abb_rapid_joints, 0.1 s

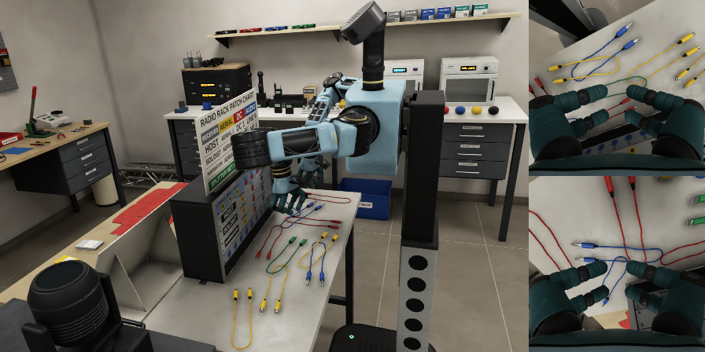R joints 94 53 -124 135 65 -68 16, 317 -173 941, 6 -2 -100, 32 95 0, 20, tips 19 -18 109, 19 18 109, -19 18 109, -19 -18 109. L joints 97 47 -115 132 -90 77 150, 285 150 989, -18 8 -98, 40 92 0, 20, tips 19 18 109, 19 -18 109, -19 -18 109, -19 18 109. Torso joints 804. Base. Camera -99 1231 1607, 37 -85 -38, -93 -36 -8
T_ROB_R: MoveAbsJ [94.1,53.4,-124.1,135.4,64.6,-67.9,15.8], vmax, fine, tool0;
T_ROB_R: g_MoveTo 19.6;
T_ROB_R: Set_thumb [18.6,-17.8,109.1];
T_ROB_R: Set_index [18.6,18.0,109.1];
T_ROB_R: Set_middle [-18.6,18.0,109.1];
T_ROB_R: Set_ring [-18.6,-18.0,109.1];
T_ROB_L: MoveAbsJ [96.8,46.6,-115.1,132.5,-90.1,77.5,150.0], vmax, fine, tool0;
T_ROB_L: g_MoveTo 19.7;
T_ROB_L: Set_thumb [18.6,17.9,109.2];
T_ROB_L: Set_index [18.6,-18.0,109.1];
T_ROB_L: Set_middle [-18.6,-17.9,109.1];
T_ROB_L: Set_ring [-18.6,18.0,109.1];
Set_torso [803.8];
Set_base [0.0,0.0,0.0];

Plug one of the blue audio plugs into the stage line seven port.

T_ROB_R: MoveAbsJ [89.9,55.8,-122.7,134.0,63.7,-69.0,43.5], vmax, fine, tool0;
T_ROB_R: g_MoveTo 19.3;
T_ROB_R: Set_index [18.6,18.3,109.4];
T_ROB_R: Set_middle [-18.6,18.3,109.4];
T_ROB_R: Set_ring [-18.6,-18.3,109.4];
T_ROB_L: MoveAbsJ [96.9,46.7,-115.0,132.6,-89.9,77.6,150.1], vmax, fine, tool0;
T_ROB_L: g_MoveTo 20.1;
T_ROB_L: Set_thumb [18.6,18.4,109.0];
T_ROB_L: Set_index [18.6,-18.7,109.0];
T_ROB_L: Set_middle [-18.6,-18.7,109.1];
T_ROB_L: Set_ring [-18.6,18.7,109.1];
Set_torso [802.7];
Set_base [0.2,0.0,0.0];
